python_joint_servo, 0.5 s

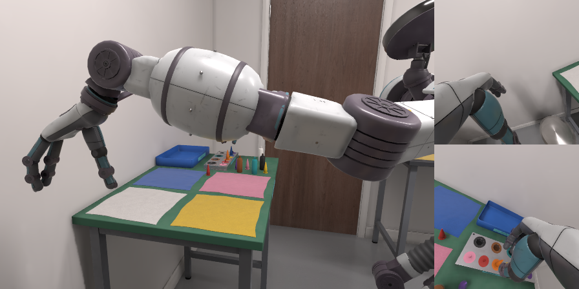R joints 95 51 -51 101 48 -86 51, 836 -313 128, 0 1 -100, 98 -22 -1, 36, tips 21 30 153, 30 86 154, 5 86 154. L joints 118 51 -65 52 -113 70 -170, 954 610 216, 0 0 -100, -98 -20 0, 119, tips 21 13 152, 30 -130 154, 6 -130 154. Torso joints 372. Base. Camera 535 1078 413, 25 -95 -21, -97 -25 0
right.servo_j([1.662, 0.889, -0.899, 1.758, 0.830, -1.505, 0.883])
right.gripper.move(0.036)
right.move_thumb(0.021, 0.030, 0.153)
right.move_index(0.030, 0.086, 0.154)
right.move_middle(0.005, 0.086, 0.154)
left.servo_j([2.053, 0.888, -1.126, 0.914, -1.966, 1.215, -2.961])
left.gripper.move(0.119)
left.move_thumb(0.021, 0.013, 0.152)
left.move_index(0.030, -0.130, 0.154)
left.move_middle(0.006, -0.130, 0.154)
torso.move(0.372)
base.move(0.000, 0.000, 0.000)

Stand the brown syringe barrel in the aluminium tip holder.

right.servo_j([1.639, 0.914, -0.877, 1.816, 0.944, -1.416, 0.687])
